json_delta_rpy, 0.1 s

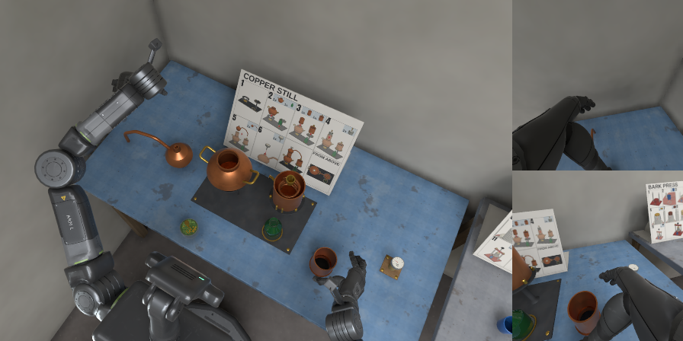R 476 -282 132, 30 57 -77, 87 -49 -1, 96, tips 15 -19 119, 21 111 122, 4 112 122, -13 113 118, -28 110 99. L 627 451 306, 38 5 -92, 23 -97 4, 96, tips 15 20 118, 21 -114 120, 4 -114 121, -13 -115 117, -28 -112 97. Base. Camera 146 -206 1294, 38 21 -90, 49 -87 0

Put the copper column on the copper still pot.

{"right": {"rotation": {"roll": 0.1, "pitch": -0.1, "yaw": -0.3}}, "left": {"position": {"x": 0.5, "y": 0.2, "z": -0.4}}}
